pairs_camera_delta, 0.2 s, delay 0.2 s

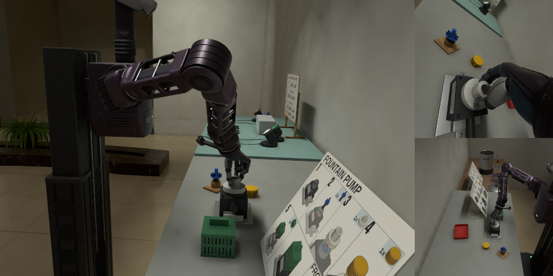R 82 131 1022, -3 98 22, 61 -15 78, 29, tips 10 19 104, 21 60 105, 5 61 105, -9 34 48, -18 34 44. Base. Camera 473, 3 -97 -23

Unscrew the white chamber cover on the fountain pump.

position x=+1 y=-2 z=+1 rotation rx=+1.1 ry=-17.7 rz=-4.3 grip=-15 thumb thumb_x=+3 thumb_y=+24 thumb_z=-8 index index_x=-3 index_y=-13 index_z=-4 middle middle_x=+0 middle_y=-11 middle_z=-3 ring ring_x=+0 ring_y=+0 ring_z=+0 little little_x=+0 little_y=+1 little_z=-1 | base forward=+0 left=+0 turn_left=+0.0
